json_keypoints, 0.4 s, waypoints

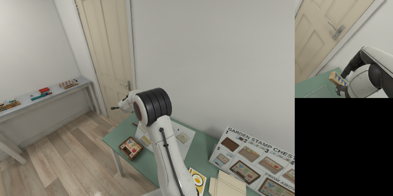R 793 39 185, 25 -17 -95, 90 -33 30, 10, tips 22 44 176, 22 87 178, 10 64 89, -14 61 80, -31 59 72. Base. Camera 27 132 844, 78 -24 -57, -29 -96 0
{"arm": {"points": [762.1, 59.0, 299.0, 779.3, 44.0, 180.3, 805.8, 34.4, 189.1], "thumb": [21.5, 44.3, 176.5], "index": [21.9, 86.6, 178.3], "middle": [9.6, 63.6, 89.1], "ring": [-14.3, 61.0, 79.7], "little": [-31.1, 59.2, 72.2]}, "base": [0.0, 0.0, 0.000]}

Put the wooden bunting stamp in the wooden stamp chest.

{"arm": {"points": [650.6, 133.3, 254.5, 649.2, 115.6, 135.4, 664.2, 102.9, 138.8], "thumb": [22.5, 54.5, 174.4], "index": [23.2, 76.2, 175.3], "middle": [9.5, 63.6, 88.9], "ring": [-14.5, 61.4, 79.3], "little": [-30.3, 58.8, 72.3]}, "base": [0.2, -0.1, 0.000]}
